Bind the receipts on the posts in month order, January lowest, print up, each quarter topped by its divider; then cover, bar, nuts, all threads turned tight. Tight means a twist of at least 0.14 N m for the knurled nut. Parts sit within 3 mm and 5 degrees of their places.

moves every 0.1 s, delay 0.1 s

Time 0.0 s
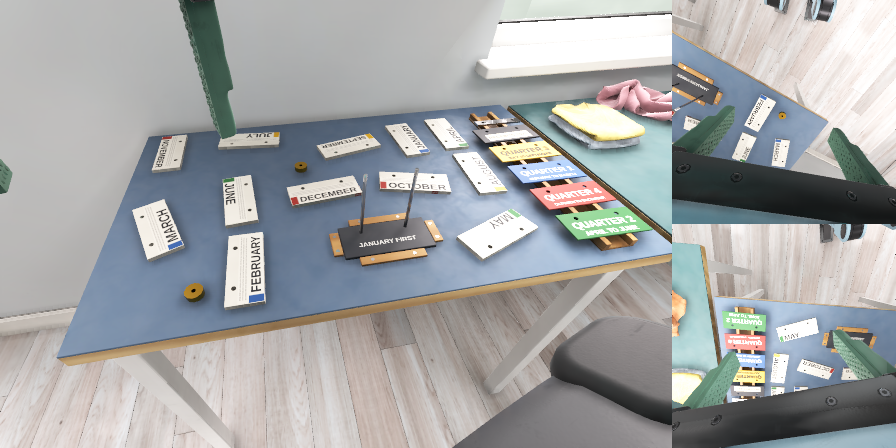C545 R590527328500600499412500453110e629493266 L470527292500600500412500453110e415507251 E472545

hold
R500497500e503502503 L500497500
R500490499e506502506 L500490499e501490498
R501482499e507497508 L501482499e502482497
R501477499e505491508 L501476499e504477496
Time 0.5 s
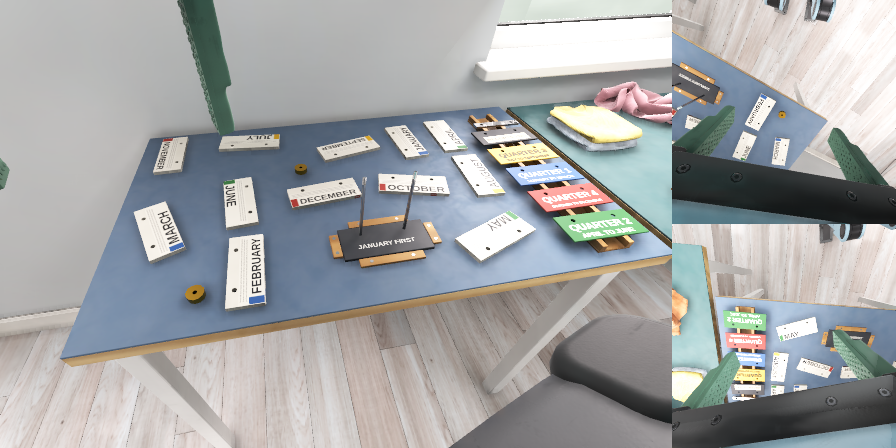C545 R589527329500600499412500453110e629496268 L469526292500600500412500453110e414508251 E472545

R500474500e503488507 L500474500e504476497
R500476501e502486506 L499476501e504478497
R499480501e502486505 L499480501e502480497
R499485501e503489505 L500486501e500483498
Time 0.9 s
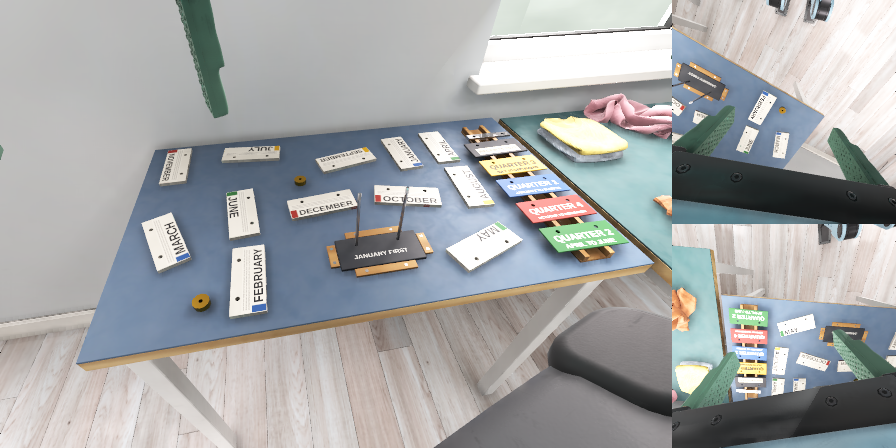C545 R588525331500600499412500453110e630500273 L468525295500600500412500453110e415507252 E472545

Re504495505 L500494501e499490499
hold
hold
hold
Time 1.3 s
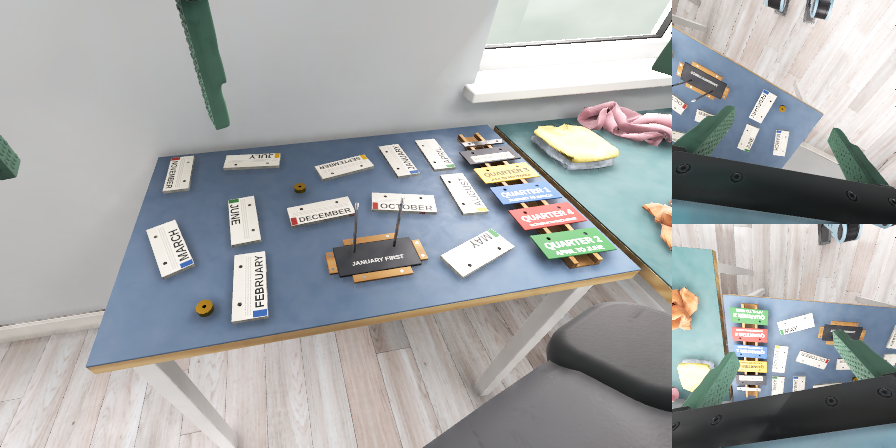C545 R587528332500600499412500453110e630503276 L468528296500600500412500453110e414508252 E472545

hold
hold
B502498500
B506493500
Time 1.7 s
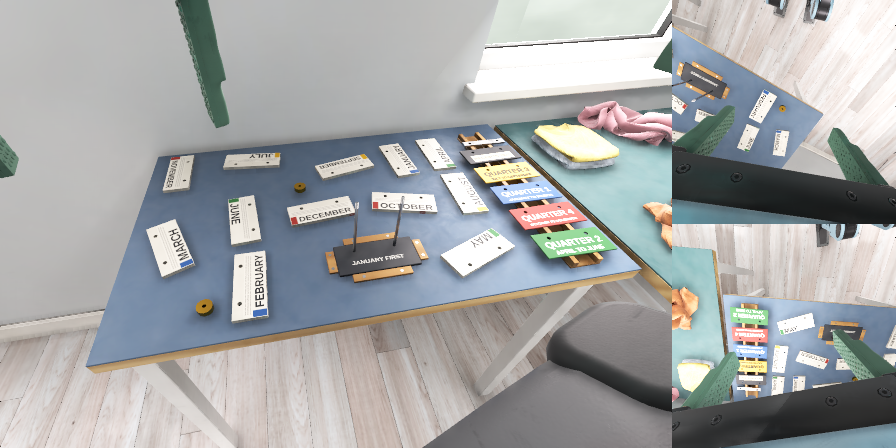C545 R587528332500600499412500453110e630502276 L468527296500600500412500453110e414508252 E472545

L500500501 B511487500
B516481499
B520476499
B523472499
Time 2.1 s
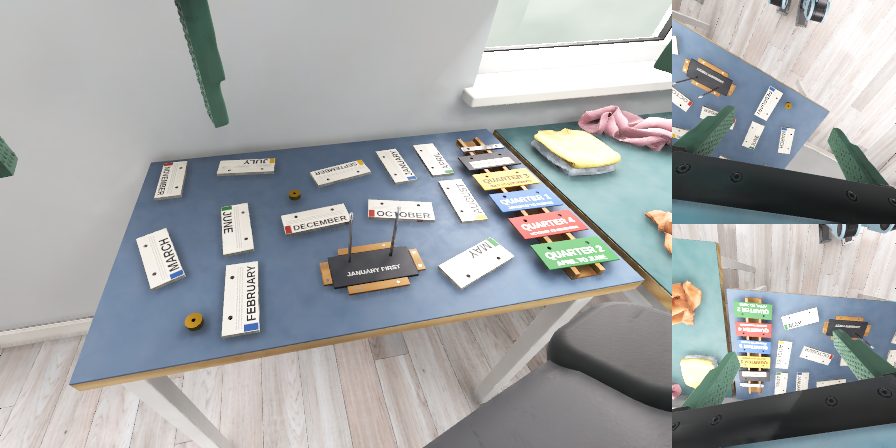C545 R587528332500600500412500453110e630502275 L468527296500600501412500453110e414508251 E472545

B525469499
B528466499
B529465499
B529465499
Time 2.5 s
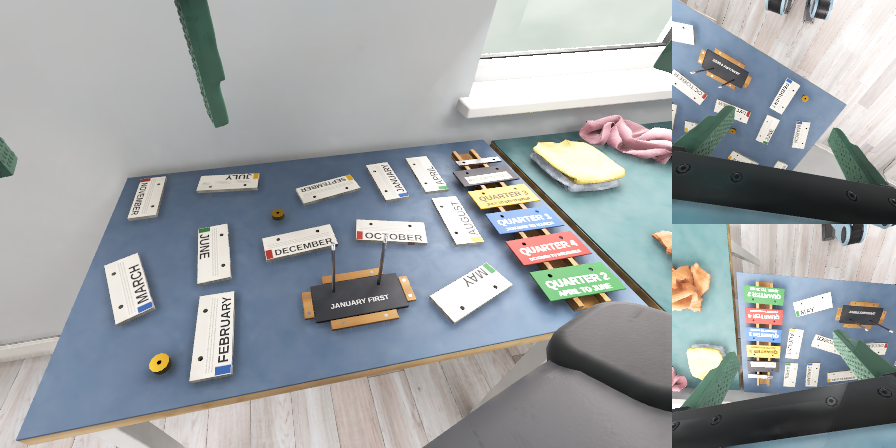C545 R587528332500600499412500453110e629502274 L468527296500600500412500453110e413508250 E472545

B527467499
B526469499
B524472499
B521475499
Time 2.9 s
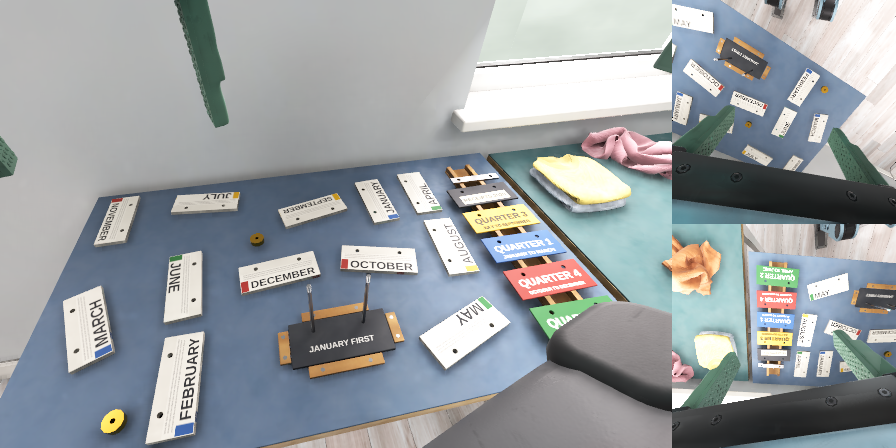C545 R587528332500600499412500453110e629502274 L468527296500600500412500453110e413507250 E472545

B517479499
B512485499
B507491500
B503497500
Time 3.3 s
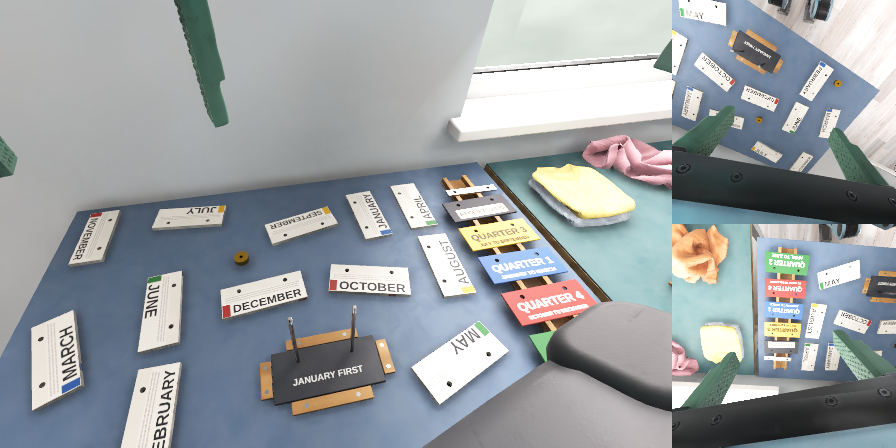C545 R587528332500600499412499453110e629502275 L468527296500600500412500453110e414507251 E472545

hold
hold
hold
hold
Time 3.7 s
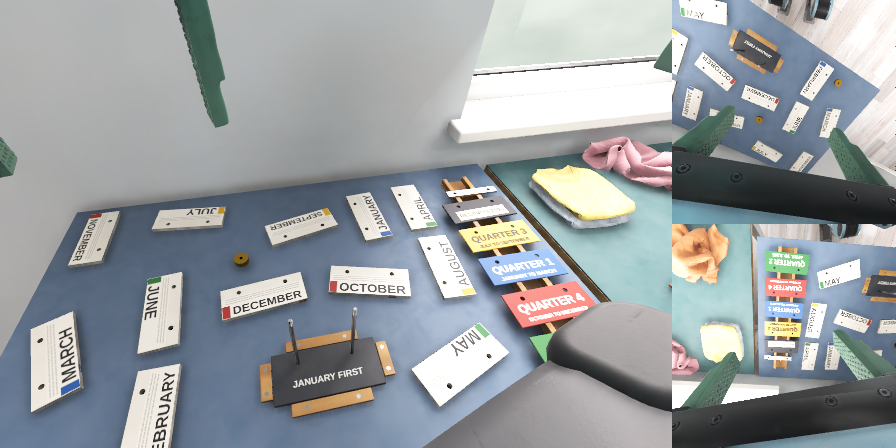C545 R587528332500600499412500453110e630502276 L468527296500600500412500453110e414507252 E472545

E502500
E519500
E548499
E578498
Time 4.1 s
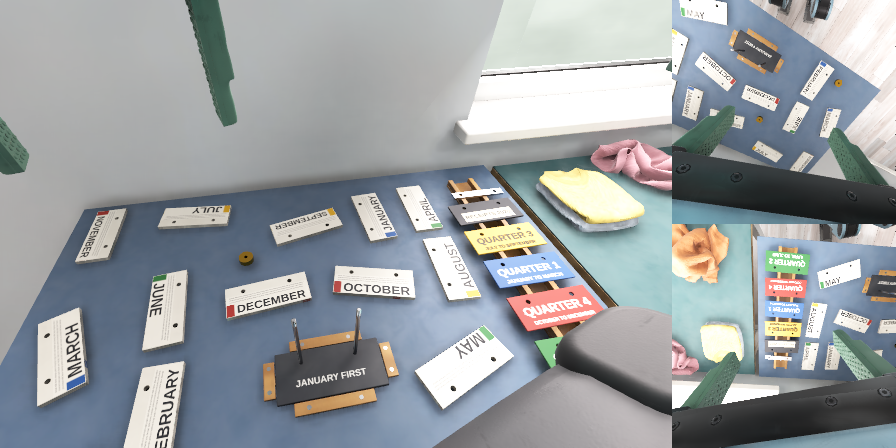C545 R591528329500600499410500457110e632502271 L470527297500600500410500457110e415507256 E474545

E594497
E588498
E562498
hold
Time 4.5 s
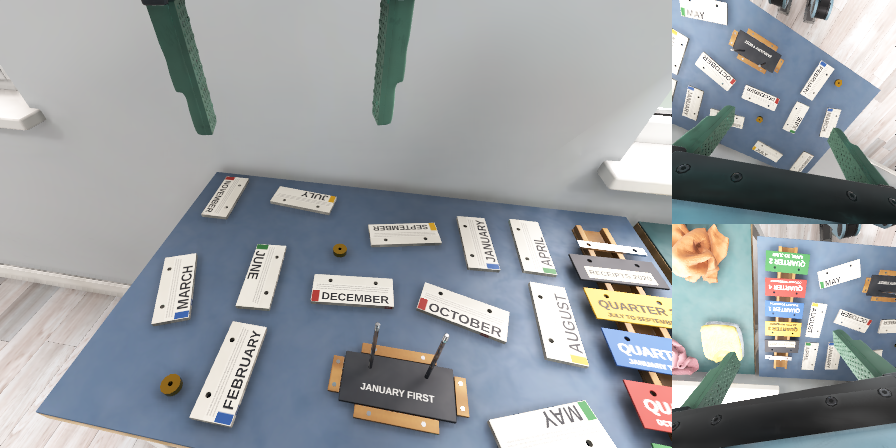C544 R621528288500600499400500493110e638503220 L497527304500600500400500493110e431508285 E496544

hold
hold
hold
hold
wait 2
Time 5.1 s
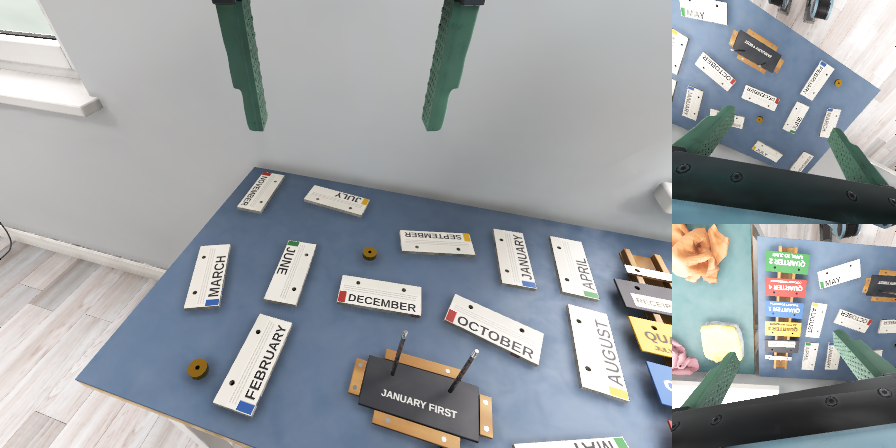C544 R625528279500600499400500501110e636503209 L503527304500600500400500501110e435508290 E500544

hold
R502502500500499501500
R505504501501497502500
R508506501501496503500e504508498
R510509501502495504500e505510498
R512512502503493505500e508517498
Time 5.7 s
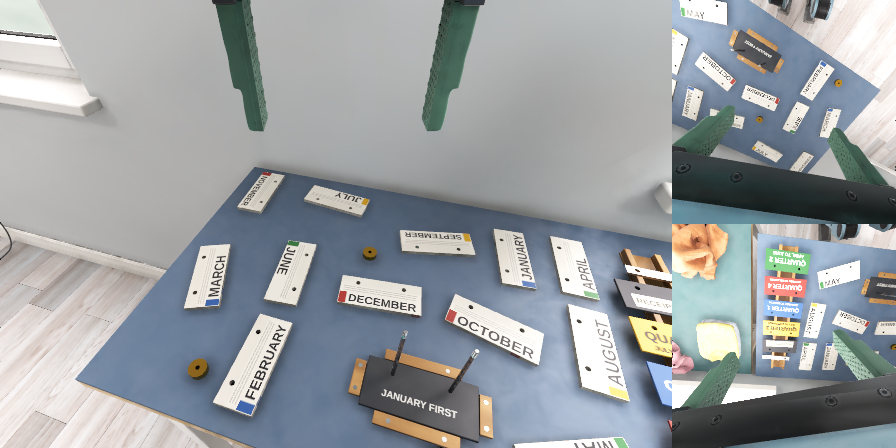C544 R627530279497600500400497497110e638505209 L503527304500600500400500501110e435508290 E500544

R514515504503490506500e509519500
R515518505503488506500e509521501
R515521506504487507500e509524501
R514525509505485508500e510529506
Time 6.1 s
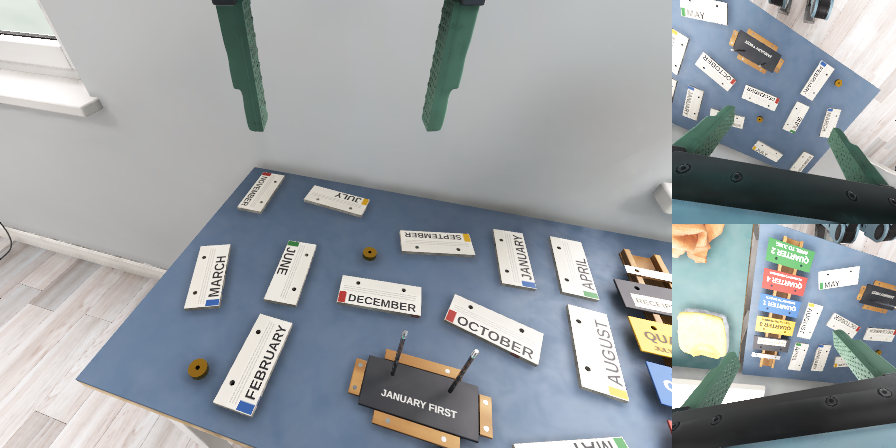C544 R633536281487599504402488482110e641514209 L503527304500600500400500501110e435508290 E500544

R512528512505483507500e509530507
R509532515506481507500e508531511
R506534518507479507500e507533514
R502534521507477507500e505532518
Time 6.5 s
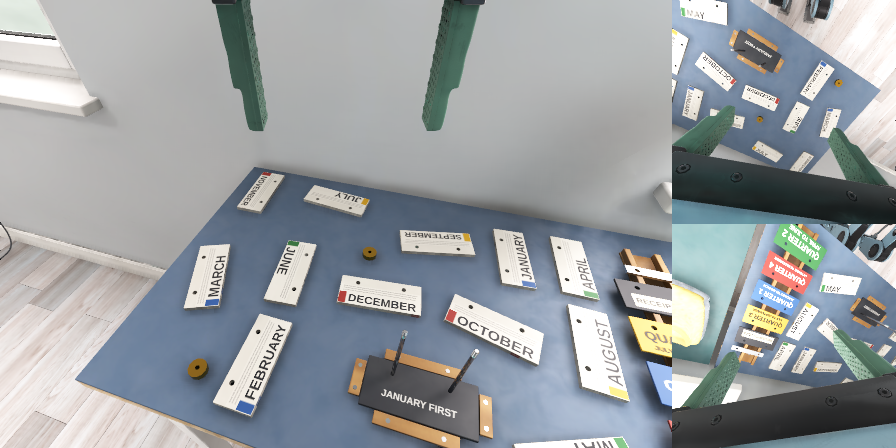C544 R638549286474596507412479456110e645527212 L503527304500600500400500501110e435508290 E500544

R497535525508475506500e504531523
R491535529509474505500e501531527
R486533532510472504500e498527530 Le500500500
R481532534510471503500e495524533
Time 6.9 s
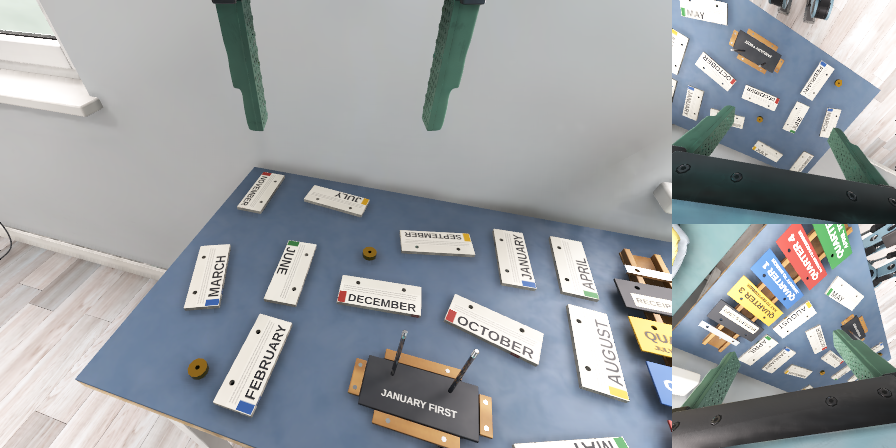C544 R637564297462592506438479424110e647541222 L503527304500600500400500501110e435508290 E500544

R476528536511469502500e493519537
R471526537511468500500e490515538
R469520538512467499500e487510541
R467516537511467498500e484506541
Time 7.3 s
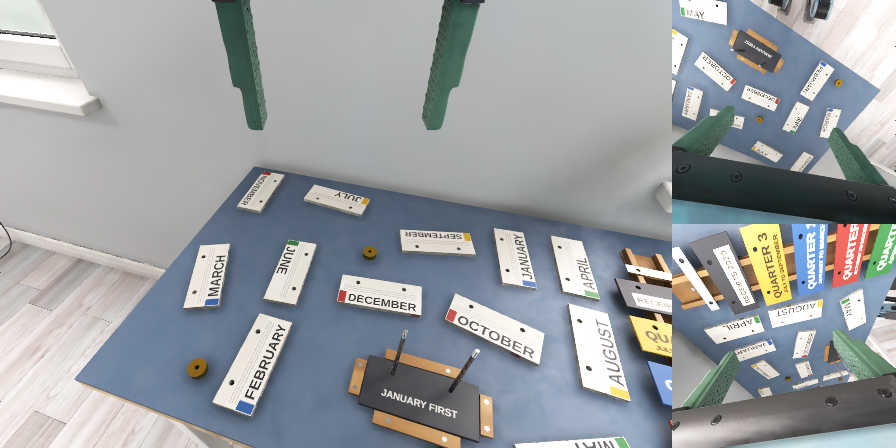C544 R626576313457590501480492402110e644550238 L503527303500600500400500501110e435508290 E500544

R466512535511467496500e482503541
R466508534511467495500e481497537
R467503532511468494500e480492536
R469499530510470493500e479489533
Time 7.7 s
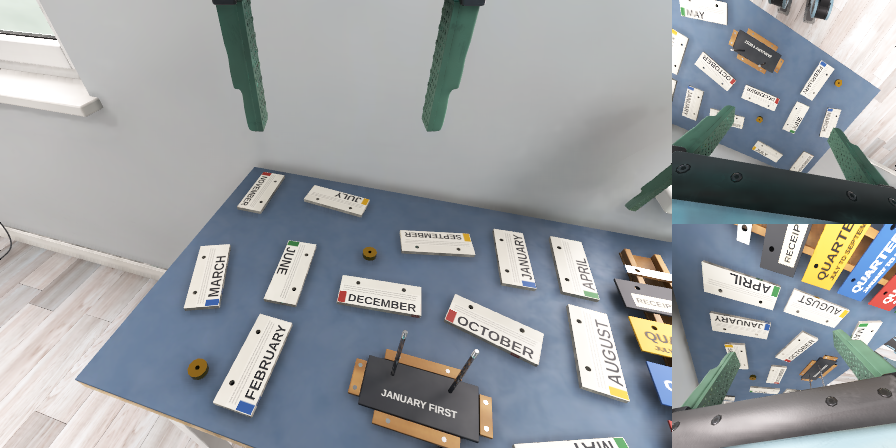C544 R611582329462592495532507405110e636551257 L503527304500600500400500501110e435508290 E500544

R471497527509471493500e479486530
R474494525509472492500e479484527
R478492522508474491500e480485522
R480490520507477491500e480484521
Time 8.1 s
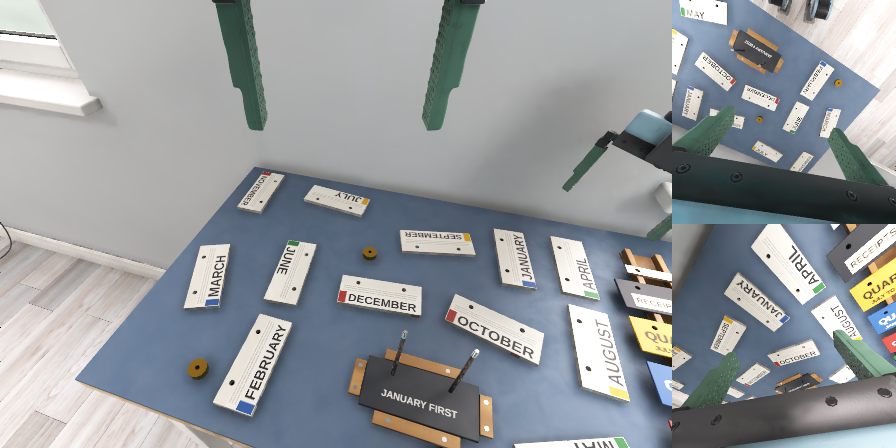C544 R599581341476597494571513431110e626545270 L503527304500600500400500501110e435508290 E500544

R483490518506480492500e482483517
R486489515505482492500e484484513
R489490513504484492500e485486511
R491491510503486493500e488487508
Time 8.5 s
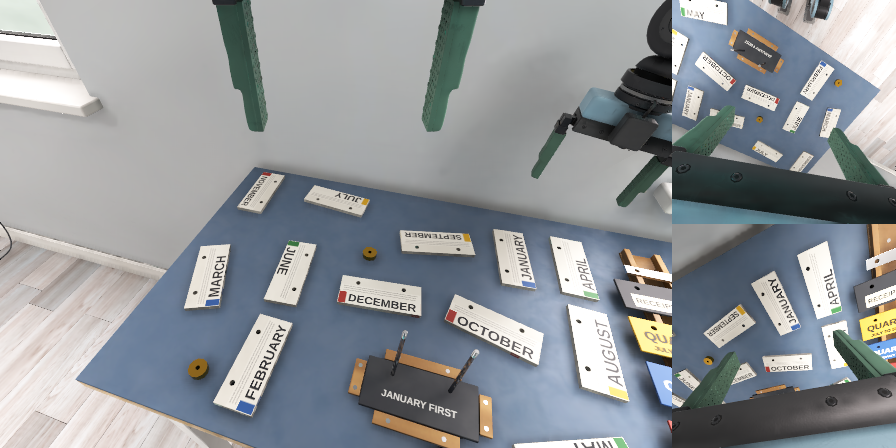C544 R591576349490599497591508459110e618538278 L503528304500600500400500501110e435508290 E500544

R493492508502490495500e491489505
R496494506502493497500
R497495504501496498500
R498498502501498499500
